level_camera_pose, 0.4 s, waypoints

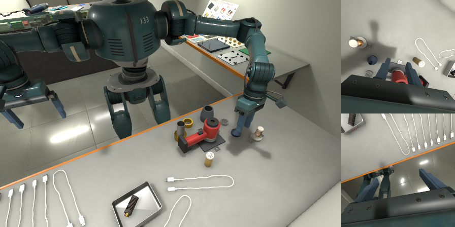R -405 374 369, 0 100 0, -93 0 -37, 110. L 270 482 428, -5 98 -21, -80 -16 -58, 42. Base. Camera 642, -1 69 72, 100 1 0
R399593342500600500407500463110 L568620357495598479420484442042 B500500500

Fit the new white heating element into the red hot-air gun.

L597634373499600498420498441042
